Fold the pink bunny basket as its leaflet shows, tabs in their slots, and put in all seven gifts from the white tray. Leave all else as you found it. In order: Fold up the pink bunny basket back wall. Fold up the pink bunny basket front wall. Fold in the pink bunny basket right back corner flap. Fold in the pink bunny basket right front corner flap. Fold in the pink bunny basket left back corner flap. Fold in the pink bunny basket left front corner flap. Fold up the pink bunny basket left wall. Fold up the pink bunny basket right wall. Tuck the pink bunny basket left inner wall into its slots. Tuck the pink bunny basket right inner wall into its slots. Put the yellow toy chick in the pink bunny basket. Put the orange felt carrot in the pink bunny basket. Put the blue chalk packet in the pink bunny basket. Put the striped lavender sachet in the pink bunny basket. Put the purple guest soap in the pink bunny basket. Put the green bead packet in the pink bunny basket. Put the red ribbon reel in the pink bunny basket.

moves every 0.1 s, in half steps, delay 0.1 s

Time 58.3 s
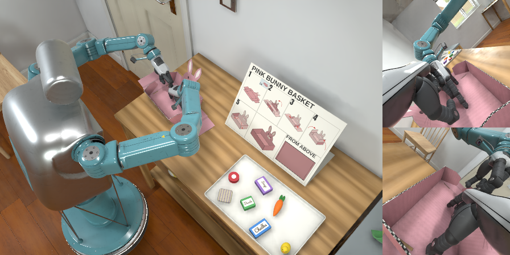C556 R460817496500600501443499582069t515489623i516601625m506544575e476753409 L451801509522593469446538575029t516483607i516423608m506456574e361779553

L483432528518500514500
L475434536520500514500
L482458530515500510500
Le500476506
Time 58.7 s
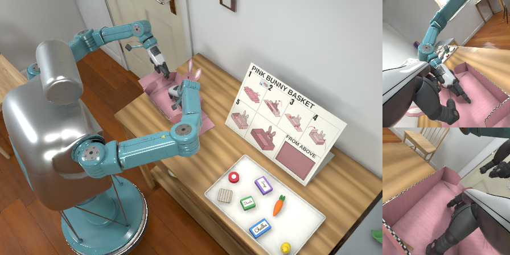C556 R460817496500600501443499582069t515489622i515601625m506544575e476753409 L446788515514597482444523580029t516483607i516422608m506456574e362769556

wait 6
Rt500504501
hold
hold
hold
hold
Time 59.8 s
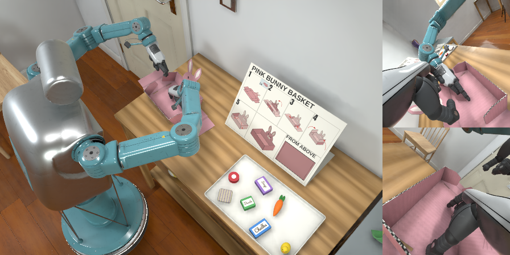C556 R460817496500600502443499582069t515489622i515601625m506544575e476754408 L446787516513598483444521580029t516483607i516422608m506456574e362766557

hold
Ri500489502 L497502507
L479508533503500503500
L458516563508500507500
L448520578510500508500
L445520580510500508500
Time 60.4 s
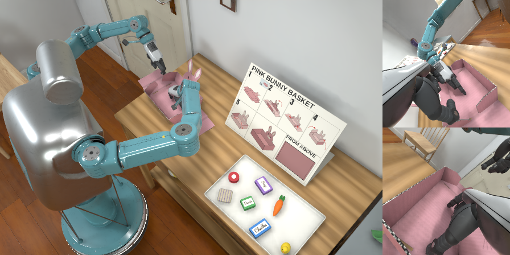C556 R460817496500600501442499582069t515489622i515601625m506544575e476753409 L441789523511598486443517580029t516483607i516422608m506456574e358766559

L446524578509500510500
L449532575509500510500e457494511
Ri501489502 L462552560508500507500e463504507
L473576541505500504500e471520502
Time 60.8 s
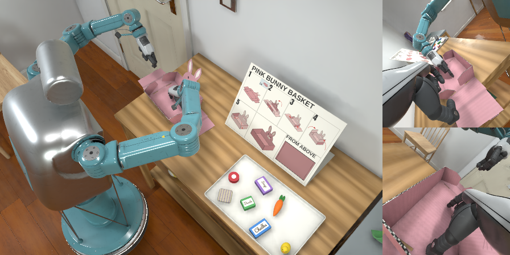C556 R460817496500600501442499582069t515489622i515601625m506544575e476753409 L429794539505600493442509581029t516483607i516422608m506456574e348765562

L488594521e482532497
L497592507
L502560501502500501500
L502522501
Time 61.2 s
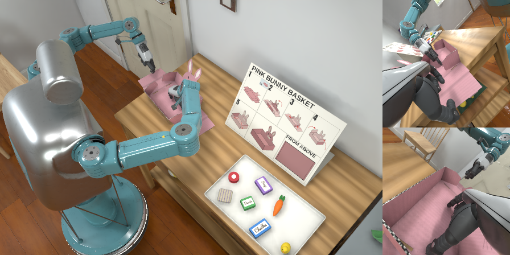C556 R460817496500600501443499582069t515489622i515601625m506544575e476753409 L426811545503600495442506581029t516483607i516422608m506456574e343771561

hold
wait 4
Rt500504500
hold
hold
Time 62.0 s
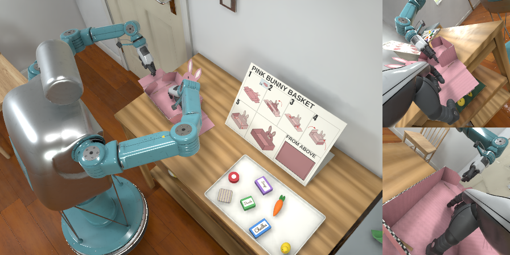C556 R460817496500600501443499582069t515489622i516601625m506544575e476753409 L426814545503600495442505581029t516483607i516422608m506456574e343772561

hold
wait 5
L502512501
L504522500
L504530500
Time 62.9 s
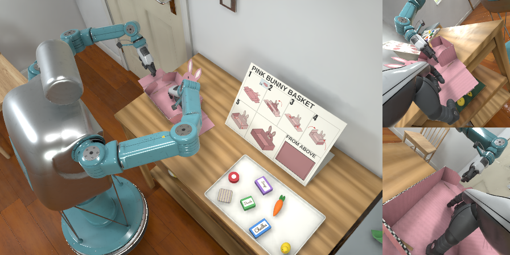C556 R460817496500600502443499582069t515488622i516601625m506544575e476754408 L426815545503600495442505581029t516483607i516422608m506456574e343772561

L503532499
L503528497
L507520494
L507510492
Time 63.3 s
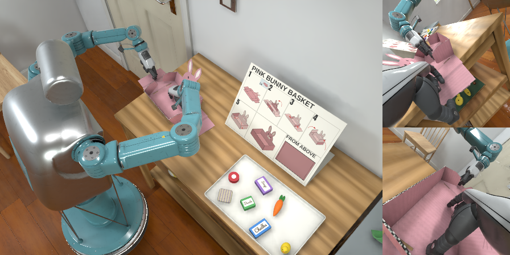C556 R460817496500600502442499582069t515489622i516601625m506544575e476754408 L426821544503600495442505581029t516483607i516422608m506456574e344775560

L507504492
L508502490
L511502489
L509500493
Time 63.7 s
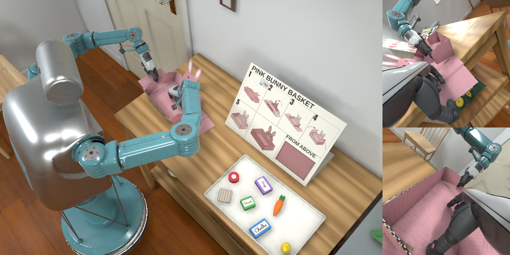C556 R460817496500600502442499582069t515489622i516601625m506544575e476754408 L428821542503600495442506581029t516483607i516423607m506456574e345776560

L505496498
L502490501495500496500
L500482500487500490500
L499474502480500486500
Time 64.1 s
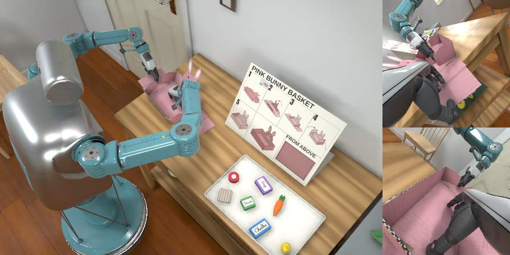C556 R460817496500600502443499582069t515489622i516601625m506544575e476754408 L428820541505600493442509581029t516483607i516422608m506456574e345776560

L501466503475500482500
L504460500473500481500
L508456495472500483500
L511454489476500484500
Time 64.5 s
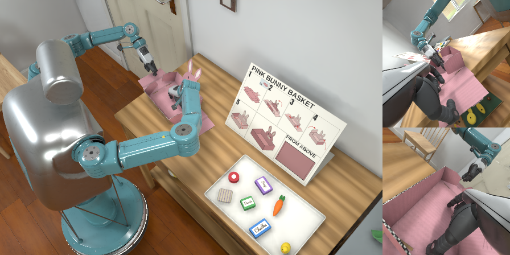C556 R460817496500600502442499582069t515489622i516601625m506544575e476754408 L429811540518595475445530578029t516483607i516422608m506456574e341778560

L514452482480500486500e499498502
L521454474487500490500
L525458469493500495500
L528462466498500499500
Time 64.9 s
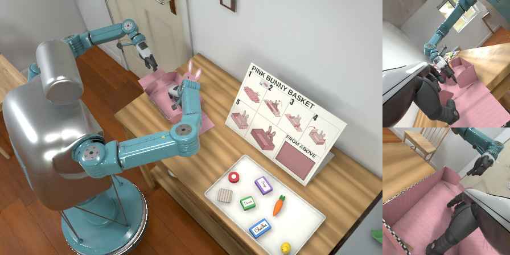C556 R460817496500600502443499582069t515489622i516601625m506544575e476754408 L433801535526590464448544573029t516483607i516422608m506456574e341778560

L530466462501500503500
L535474454505500504500
L540480447507500505500
L541490445
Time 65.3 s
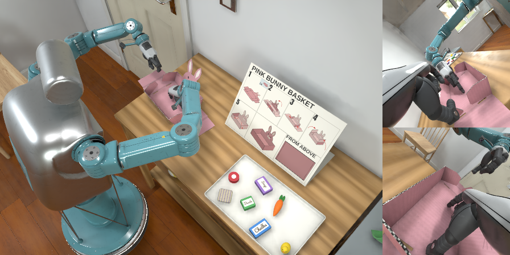C556 R460817496500600502443499582069t515489622i516601625m506544575e476754408 L439794526524591466448542574029t516483607i516422608m506456574e347776559

L540498447e538494491
L539508451
L534516455
Ri500488503 L529524464
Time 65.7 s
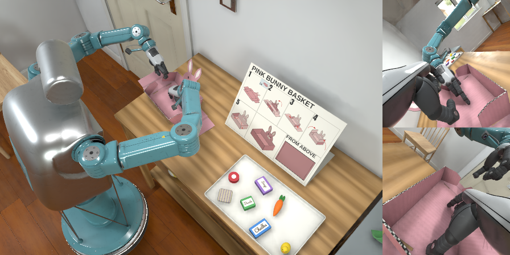C556 R460817496500600502443499582069t515489622i516601625m506544575e476754408 L447794515523591467447541575029t516483607i516422608m506456574e356774557

Rt501504501 L521530474
L515534482504500501500
Ri500489502 L510530491507500505500
L500490504512500509500
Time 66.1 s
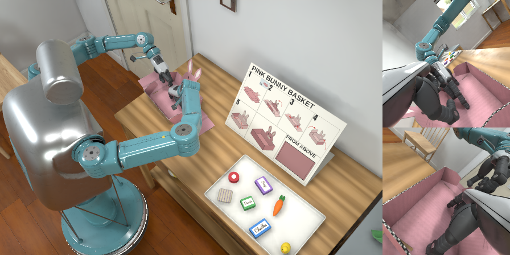C556 R460817496500600502442499582069t515488622i515601625m506544575e476754408 L451800509522592468447539575029t516483607i516422608m506456574e360777554

L489448517515500510500
L479430531518500514500
L477438536520500514500e501436515
L486464525513500510500e498456510
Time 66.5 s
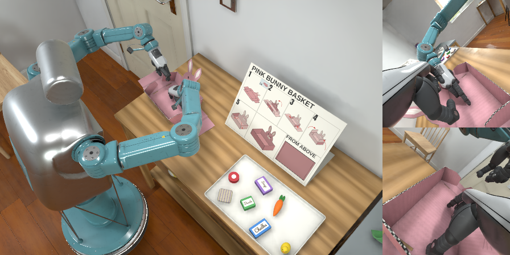C556 R460817496500600502442499582068t515489622i515601625m506544575e476754409 L447790514515597479444525579029t516483607i516422608m506456574e362769556

L496488509
L501500503
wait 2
Rt502503500
hold
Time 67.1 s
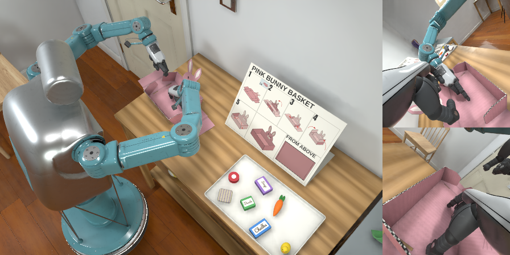C556 R460817496500600502442499582069t516489622i515601625m506544575e476754409 L446787516512598483444521580029t516483607i516422608m506456574e362764557

Ri501489502
R502522494496500500500
hold
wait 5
L479510533503500503500
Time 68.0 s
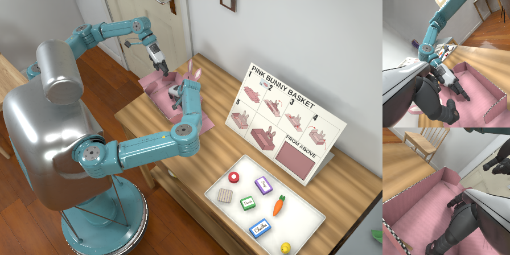C556 R460817497500600501442499581069t516488621i515601625m506544575e476754409 L446787516512598483444521580029t516483607i516422608m506456574e362764557

L455516566508500507500
L445520581510500508500
L446520578510500508500
L446524578510500508500
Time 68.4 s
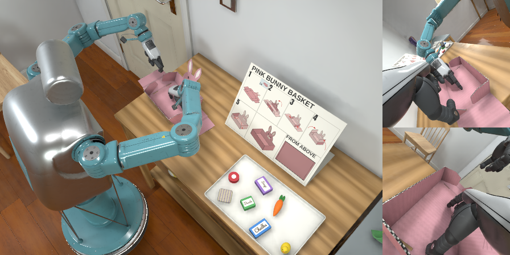C556 R460817497500600502442499582069t516489621i515601625m506544575e476754409 L438790527509599488443515581029t516483607i516422608m506456574e355764560

L449532575510500508500e453496512
L460554559509500505500e461504506
L473576541507500505500e471520502
L488592521e484532496
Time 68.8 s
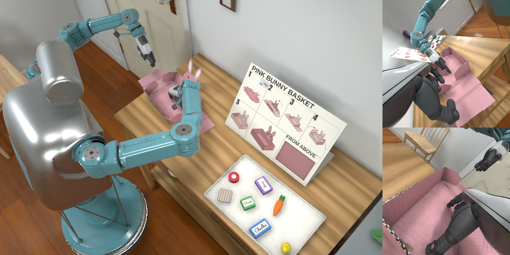C556 R460817497500600501442499582069t516489621i515601625m506544575e476754409 L427797542504600494442507581029t516483607i516422608m506456574e345764562

L497592507e491534495
L502560501
Rt502504501
L502502501
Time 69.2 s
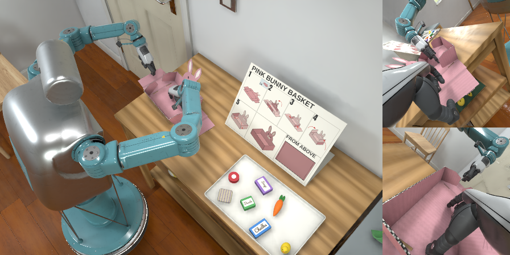C556 R460817497500600501442499582069t516489621i515601625m506544575e476754409 L425814545503600495442505582029t516483607i516422608m506456574e343770562

hold
hold
hold
hold
hold
L502502501
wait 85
L501510503490500494500
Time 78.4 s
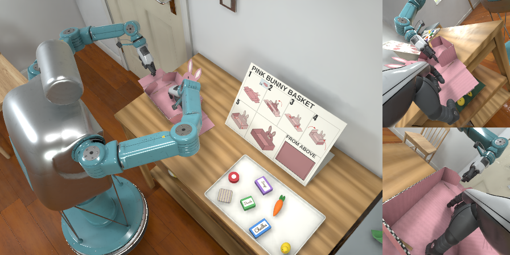C556 R460817497500600501442499581068t516489622i515601625m506544575e476754409 L425814545503600496442505582029t516483607i516422608m506456574e343770562

L500520504480500486500
L499526504477500482500
L499524504477500482500
L499524504475500482500
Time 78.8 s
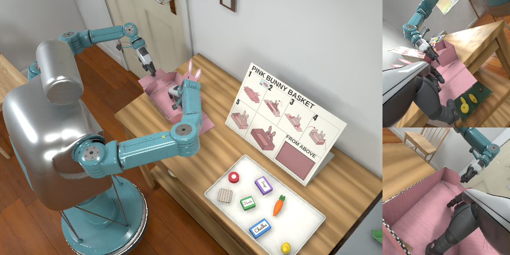C556 R460817497500600501442499581068t516489622i515601625m506544575e476754409 L426818545513598482444522580029t516483607i516422608m506456574e340775561

L500526504474500484500
L500526504476500484500
L502524501478500485500
L510516487487500490500
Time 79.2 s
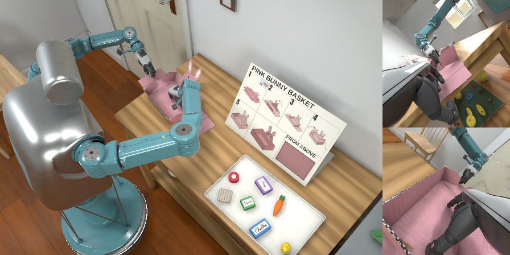C556 R460817497500600501442499581068t516489622i515601625m506544575e476754409 L426822545524591465448542574029t516483607i516422608m506456574e339781559

L518506475495500496500
L521498474
L515496482
L507482492501500503500e500486506
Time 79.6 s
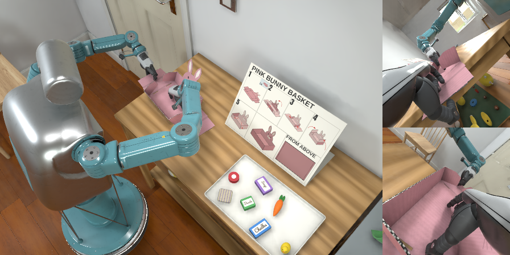C556 R460817497500600501442499581068t516489622i515601625m506544575e476754409 L429823540527588461449547572029t516483607i516422608m506456574e340785557

L503466499503500503500e496476511
L502456501
L503454497504500501500
L507450494
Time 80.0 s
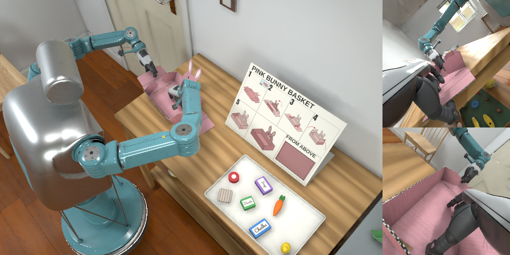C556 R460817497500600501442499581068t516489622i515601625m506544575e476754409 L429815539526589463449545573029t516483607i516422608m506456574e340781558

L511446489
L516444481
L524442473
L530444462
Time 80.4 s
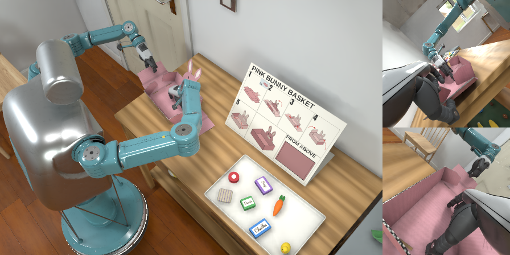C556 R460817497500600501442499581068t516489622i515601625m506544575e476754409 L432804536526590464448544573029t516483607i516422608m506456574e340777560

L534450455e529476503
L540464447503500503500
Rt503503500 L543476444505500504500
L541488443503500503500
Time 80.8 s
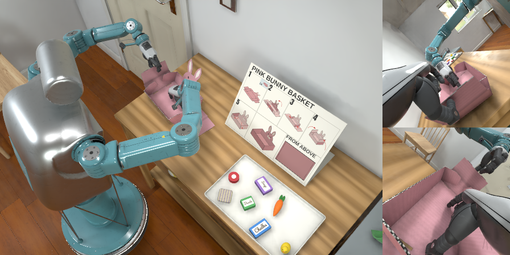C556 R460817497500600501442499581068t516489622i515601625m506544575e476754409 L439794526524591466448542574029t516483607i516422608m506456574e347773560

L540498447
Rt502503501 L539508451
L534516455
L527526463
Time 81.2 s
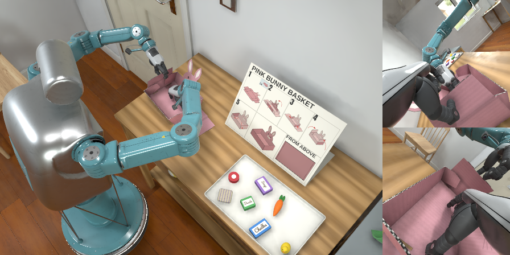C556 R460817497500600502442499581068t517489621i515601625m506544575e476754409 L447794515523591466447541575029t516483607i516422608m506456574e356773558

L522532472
L515536482504500501500e513504494
L510530491507500505500e510494497
L500490504512500509500
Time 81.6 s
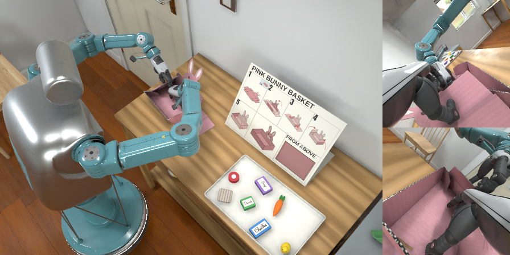C556 R460817497500600501442499581068t517489622i515601625m506544575e476754409 L451800509522592468447539575029t516483607i516422608m506456574e360775555

L491448518515500510500
L482432530519498512500
L476438534518498514500
L484462526513500511500
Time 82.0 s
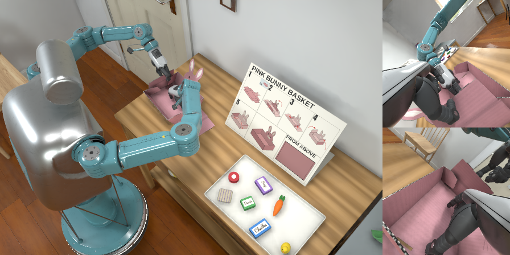C556 R460817497500600501442499581068t517489622i515601625m506544575e476754409 L448790514515597479444526579029t516483607i516422608m506456574e361766557

hold
hold
hold
hold
